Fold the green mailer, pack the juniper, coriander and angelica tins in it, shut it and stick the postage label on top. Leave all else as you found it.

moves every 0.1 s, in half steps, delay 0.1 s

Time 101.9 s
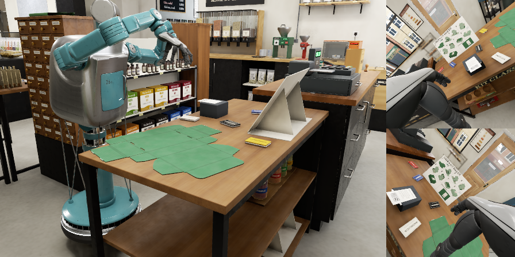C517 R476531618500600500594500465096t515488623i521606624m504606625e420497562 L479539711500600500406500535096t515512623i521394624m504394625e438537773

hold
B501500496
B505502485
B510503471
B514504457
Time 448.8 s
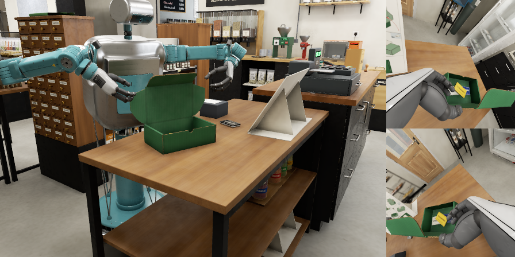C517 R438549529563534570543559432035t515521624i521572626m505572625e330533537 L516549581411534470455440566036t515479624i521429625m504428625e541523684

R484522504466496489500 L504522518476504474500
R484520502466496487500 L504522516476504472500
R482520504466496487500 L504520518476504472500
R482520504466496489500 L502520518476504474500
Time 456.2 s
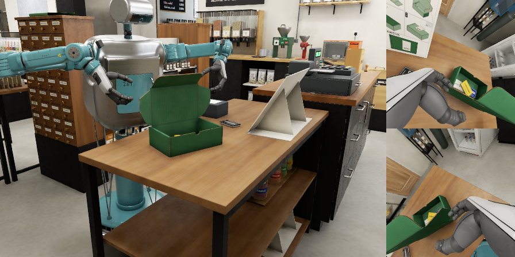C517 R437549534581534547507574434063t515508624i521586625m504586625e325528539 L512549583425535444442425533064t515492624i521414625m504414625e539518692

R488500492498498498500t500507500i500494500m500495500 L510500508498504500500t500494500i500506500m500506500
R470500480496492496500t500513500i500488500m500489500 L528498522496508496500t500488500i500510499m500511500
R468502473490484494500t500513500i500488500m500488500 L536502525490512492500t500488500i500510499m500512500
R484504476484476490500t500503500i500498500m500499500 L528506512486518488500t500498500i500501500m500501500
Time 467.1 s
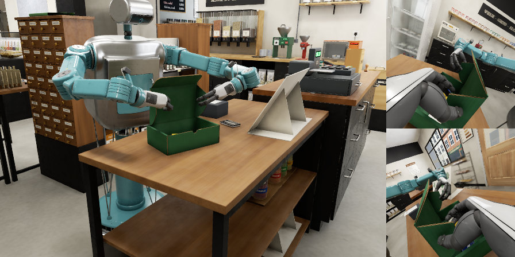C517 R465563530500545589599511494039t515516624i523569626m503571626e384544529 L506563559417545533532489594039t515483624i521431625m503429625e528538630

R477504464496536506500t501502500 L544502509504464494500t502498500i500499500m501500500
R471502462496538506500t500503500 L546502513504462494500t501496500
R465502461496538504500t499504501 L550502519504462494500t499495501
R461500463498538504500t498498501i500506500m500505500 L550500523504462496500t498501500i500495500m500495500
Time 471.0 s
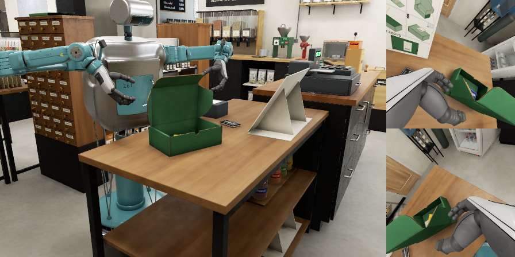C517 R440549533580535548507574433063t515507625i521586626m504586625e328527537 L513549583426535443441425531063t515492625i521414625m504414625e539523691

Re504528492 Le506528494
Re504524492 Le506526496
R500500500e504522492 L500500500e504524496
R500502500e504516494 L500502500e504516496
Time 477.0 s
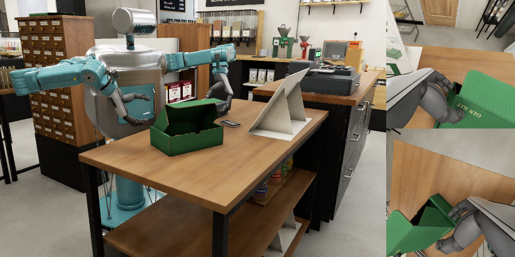C517 R452565523585521548489597477063t515508624i521586625m504586625e345541527 L517567548442570458419444518056t515489624i521419625m504418625e539522645

R467524587500500498500 L502490496478510470500
R497526584 L500490498478506472500t501499500
R531526577 L498490498480502472500t501498500
R561528571 L498490500482500470500t501497500
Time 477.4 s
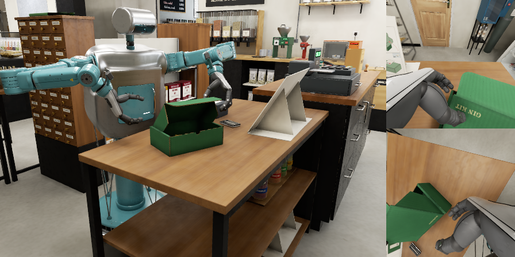C517 R446570540587519546491597476063t515508624i521586625m504586625e335541531 L517565547455574451411467531060t515493624i521418625m504418625e540520648

R579528565e591516465 L498490500482500470500t501496500
R585526561e603514468 L498490500482502472500
R585524555e604520476 L498490500482502474500t500496500
R577520549e600566492 L498492502482500474500t500496500
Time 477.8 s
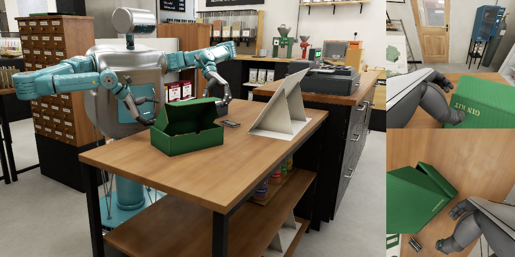C517 R459575553586519547491597476063t515508624i521586625m504586625e351545525 L517563547469576442407488534058t515491624i521418625m504418625e540520649

R567514541e592614513 L496494500484500476500e500500496
R563514535e590626531 L496494500486500478500
R569514533e593602542 L498492500484500474500
R569512533e587568537 L498492500482500472500
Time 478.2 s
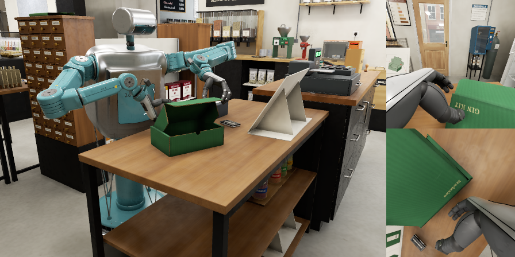C517 R476579564586520547491597476063t515508624i521586625m504586625e371563527 L517561547484572433407511535055t516488624i521418625m504418625e540520649

R560510519e566532525 L498492500482500472500
R542508507 L498494500484500476500t499498501
R520504500 L498496500490500486500
hold
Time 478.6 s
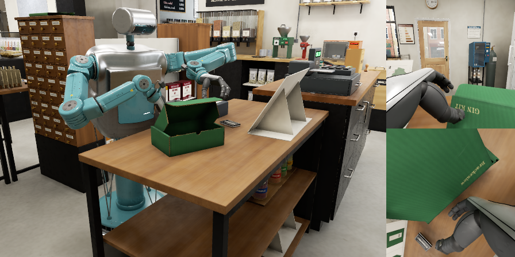C517 R488581568586520547491597476063t515508624i521586625m504586625e385572532 L517559546497565424411533532055t515488624i521418625m504418625e540522648

L500502498t499499500
R500500500
R502500500 L500502498500502500500
R512500496500506500500e514514512 L498498496502512494500t500500499
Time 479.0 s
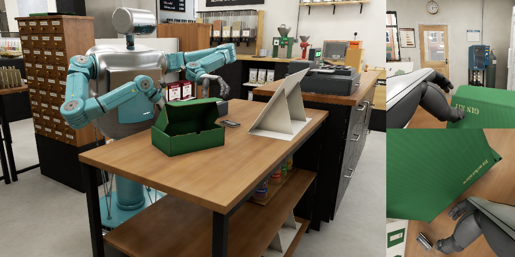C517 R489581568586519547491597476063t515508624i521586625m504586625e386572532 L517558546498564423412535532054t515487625i521418625m504418625e540523647

R524500492500512500500e530534528 L498494492502524486500t500501499
R524500492500510500500e529536532 L498492490502532480500
R514500494e518524522 L496490490502534480500
R504500496500502500500e508512510 L494488490502534480500t500501500
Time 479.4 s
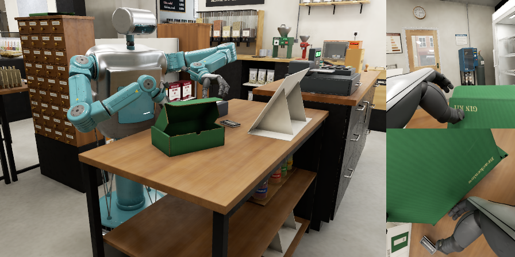C517 R493581567589520542490597476063t515508624i521586625m504586625e390577537 L516558545491566425423543547055t515488624i521418625m504418625e541522651

L494490490504534480500
L496496488510532486500
L494500488520528496500
R500500498 L494504488526526500500e482446492
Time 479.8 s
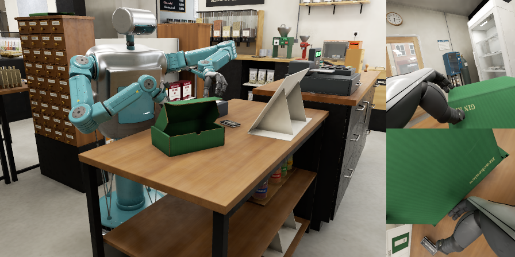C517 R493581566589520541490597477063t515508624i521586626m504586625e391579538 L515556543483572433442548566056t515489624i521418625m504418625e541520655

L494506488526526502500e474436482
L498510488526518506500e472440478
L502514490526508512500e470446474
L502518492528502516500m500501501e467448467
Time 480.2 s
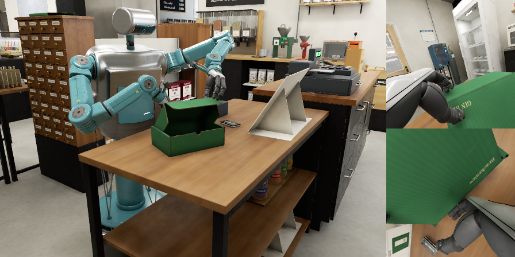C517 R493581566589520541490597477063t515508624i521586626m504586625e391579538 L514558541471582451452532581056t515489624i521418625m504417625e537508653

L504520492528500516500m500502501e461446465
L504520494526498514500e465460463
L502524496524498514500m500503500e486494474
L498528502522500514500m500504500e510526486
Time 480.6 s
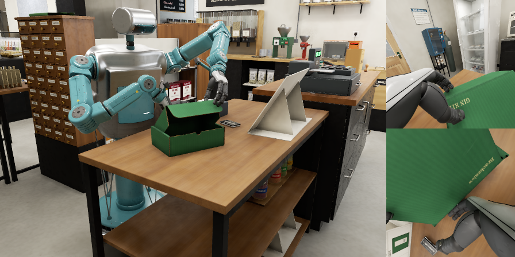C517 R493581566589520541490597477063t515508624i521586626m504586625e391579538 L514562540463586464450514585057t515489624i521418625m504416626e530498646

L494532508518500512500e520540492
L492532514512500506500e520534502
L488530518m499505499e516526506
L490528514504500502500m499506499e512520506
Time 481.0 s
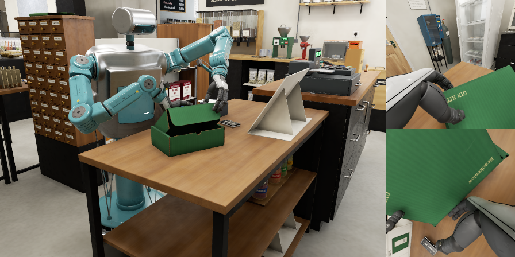C517 R493581566589520541489597477063t515508624i521586625m504586625e391579538 L513567542457586474449500586057t515489624i521418625m505415626e532504644

L496524506508500504500e510522500
Ri501501499 L498518502508500504500m499506499e508522494
L498510502m499506499e504512496
Lt500499500m500506499
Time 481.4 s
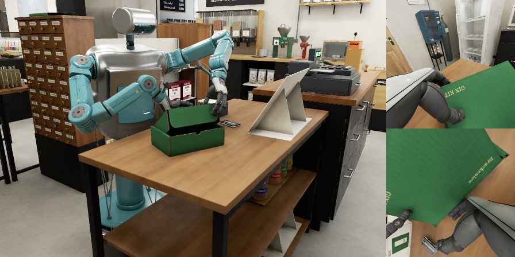C517 R493581566589520541489597477062t515508624i520585625m504586625e391579538 L513570543455586477449497586057t515489624i521418625m504417625e534508644

Ri501501500
Lm500506500
Ri502502501 L500508502504500502500
L502516498512498506500
L504524496518498512500
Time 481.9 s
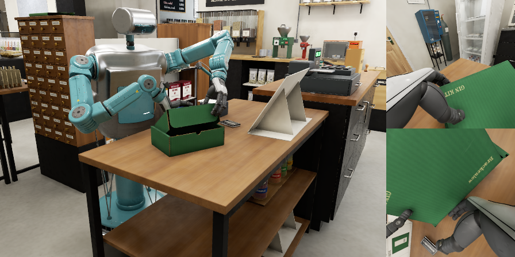C517 R493581566589520541489597477063t515508624i521586625m504586625e391579538 L513571543455586478449496586056t515489624i521418625m504418625e534509644

L506528492522498514500
L506528490524500514500t499499501
L506526490524500512500
Ri501500500 L508524488522500512500m500504500
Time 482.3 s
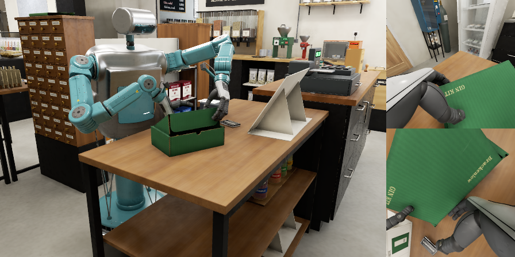C517 R493581566589520541489597477063t515508624i521587626m504586625e391579538 L514575541448584489450480584056t516489624i521418625m504419625e534514639

L508522488520500512500t499498500
L508518486516500508500t499501500i500497500m500499500
L510508484498498498500m500498500
L512502480482498488500t499502499i500495500m500495500
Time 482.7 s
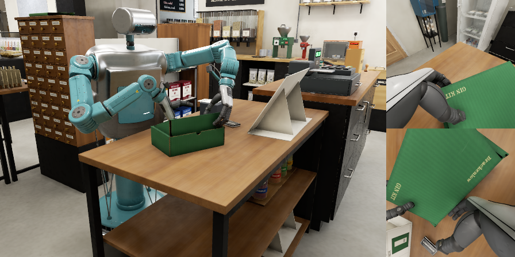C517 R493581566589520541489597477063t515508624i521586626m504586625e391579538 L515578539441581500452465581058t515491625i521417625m504419625e532520631

L512502482474500484500m500496500e506490514
Ri499500500 L512504484474500484500t499499500i500497500m500495500
L510510486474498486500
L510512488474498486500t498496500
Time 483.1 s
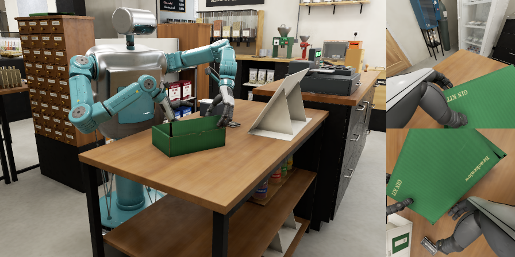C517 R493581566589520541490597477063t515508624i522586626m504586625e391579538 L517578535448585490450479584069t516497624i521413625m504414625e533519633

L508514490476500486500t498494500
L506516490478500486500t498494500e504502506
L506516492480500488500t498495500e506508508
L504512494482500490500e506508508
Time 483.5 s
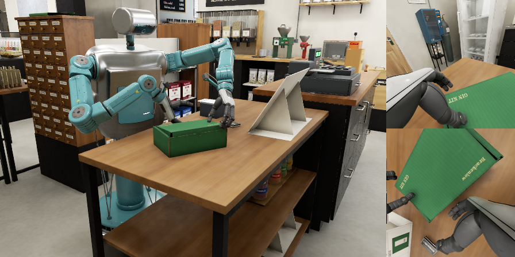C517 R493581566589520541490597476063t515508624i521586626m504586625e391579538 L519580532458587474449501586070t516496624i521412625m504412625e533518635

L502510498e506512504
hold
hold
Lt498498501
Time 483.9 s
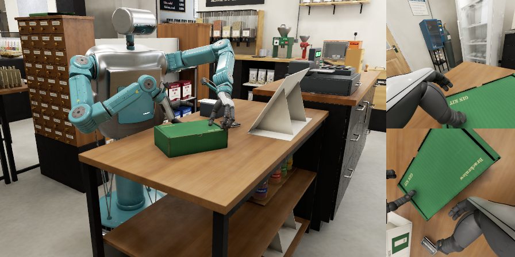C517 R493581566589520541490597477063t515508624i521586626m504586625e391579538 L520582531461586467449510585068t516494624i521412625m504412625e534519636

hold
Lt497498500
L500506498
R490482498500506500500e506512512 L502490498498504500500t497499500e504508506
R476456496500514500500e523542542 L504464496498512500500e510514512
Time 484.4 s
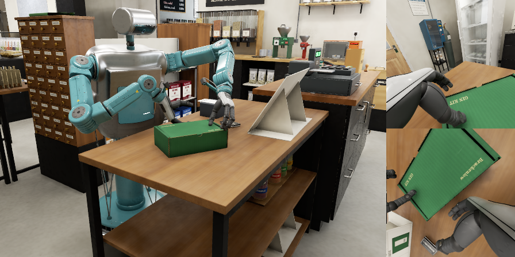C517 R493581566589520541489597476063t515508624i521586626m504586625e391579538 L520582531461586467449509586067t515494624i521412625m504412625e534519636

R458432485500518500500e529544548 L508438500498516500500t500507500i500494500m500494500e512508520
R446420475e524518526 L512424510498514500500t502509500i500492500m500492500
R441414467500506500500e518490502 L518418518m500494500
R439412465e518478490 L522416524
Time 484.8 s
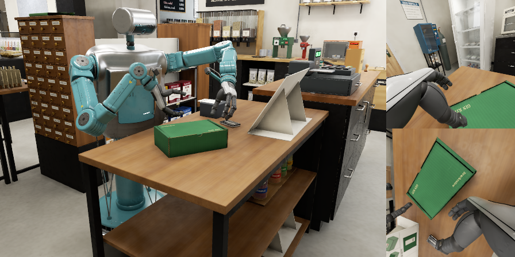C517 R484566562592520533487597478063t515508624i521586626m504586625e395585545 L522569532458586470457511590080t514500625i521405626m504405625e536520639

R452434473e516480490 L518436520
R476468488e510490494 L508468510
L502494502502502500500
hold
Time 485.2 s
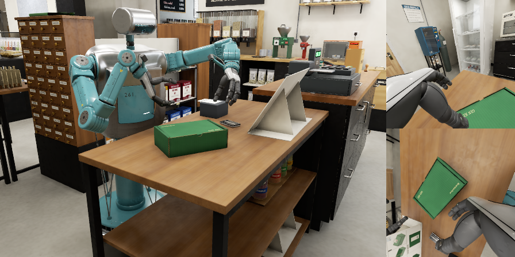C517 R476556558593520532487597478063t515508624i521586626m504586625e398582543 L524559535458586470458511590083t515502625i521404625m504404625e537517644

hold
hold
Lt500501500i499498500m500507499
R500500498 Lt500505500i497495500m500530490
Lt500508499i495493499m501544472
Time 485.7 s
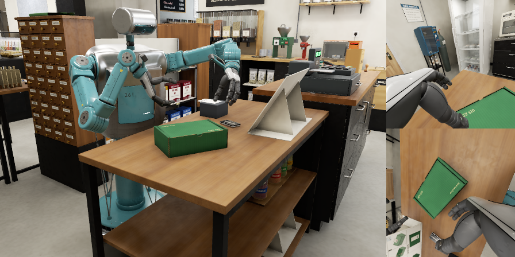C517 R476556558593520532487597478063t515508624i521586626m504586625e398582543 L524558535458586471458510590083t515502625i521404625m504405625e537517644

Lt500508498i495493498m502540459
Lm502521462
Lm501507478
hold
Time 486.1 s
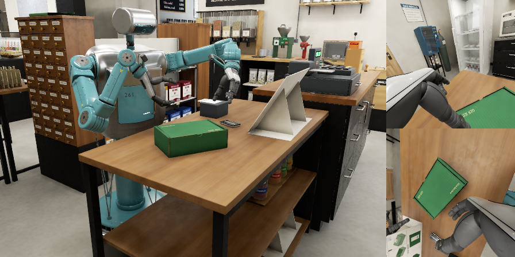C517 R476556558593520532487597478063t515508624i521586626m504586625e398582543 L524559535458586471458510590072t515511623i516395624m506455584e537517644

Lm500501497
hold
Lm500500499
hold
B499499502
B496495509
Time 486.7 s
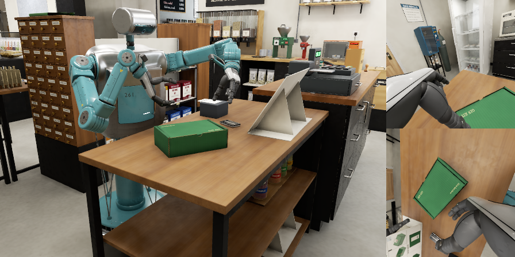C517 R476556557593520532487597478063t515508624i521586626m504586625e398582543 L524559535458586471458510590072t515512623i515394624m506457574e537517644

B492489521
B488482534
B484476545
B481470555
